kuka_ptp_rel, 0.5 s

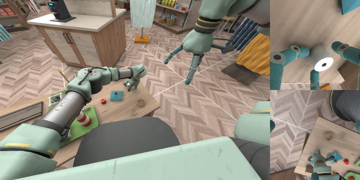R joints 114 57 -84 118 -116 135 91, 383 -282 1082, 0 0 -100, -23 97 0, 142, tips 0 -82 147, 71 41 147, -71 41 147. L joints 80 -9 -106 58 -144 93 137, 599 -63 761, 36 20 -91, -3 98 21, 53, tips 0 41 147, 18 -10 146, -36 -21 147. Torso joints 311. Base. Camera 100 -15 1338, 61 -10 -79, -17 -99 0

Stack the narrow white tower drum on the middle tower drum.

R: PTP_REL {A1 -0.01, A2 -0.02, A3 -0.02, A4 -0.05, A5 -0.02, A6 -0.01, A7 -0.03}
L: PTP_REL {A1 0.02, A2 -0.03, A3 -0.07, A4 -0.09, A5 0.12, A6 -0.09, A7 -0.01}
L: GRIP(19.1)
L: SET_thumb({thumb_x 0.0, thumb_y -18.7, thumb_z 0.4})
L: SET_index({index_x -2.8, index_y 1.7, index_z 0.7})
L: SET_middle({middle_x 14.2, middle_y 9.5, middle_z -0.3})
